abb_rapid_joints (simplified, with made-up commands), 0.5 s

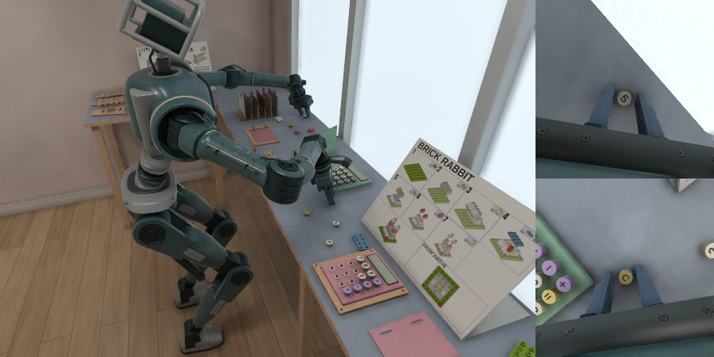R joints 75 56 -91 110 -121 78 84, 478 -267 22, 29 -12 -95, -41 -91 -1, 31. L joints 75 37 -83 47 -119 62 52, 675 423 23, 38 26 -89, 58 -81 1, 31. Torso joints 309. Base. Camera 13 -1092 715, 24 80 -55, 95 -31 -3
T_ROB_R: MoveAbsJ [74.7,55.5,-90.7,110.0,-121.2,77.6,83.6], v10, fine, tool0;
T_ROB_R: g_MoveTo 31.0;
T_ROB_L: MoveAbsJ [75.1,36.9,-82.8,46.8,-118.6,62.0,52.3], v10, fine, tool0;
T_ROB_L: g_MoveTo 31.0;
Set_torso [309.0];
Set_base [0.0,0.0,0.0];

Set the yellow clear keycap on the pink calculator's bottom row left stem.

T_ROB_R: MoveAbsJ [74.6,55.6,-90.7,110.0,-121.4,77.4,83.6], v10, fine, tool0;
T_ROB_L: MoveAbsJ [75.0,36.9,-82.8,46.5,-118.6,61.6,52.1], v10, fine, tool0;
Set_base [-0.1,-0.2,0.0];
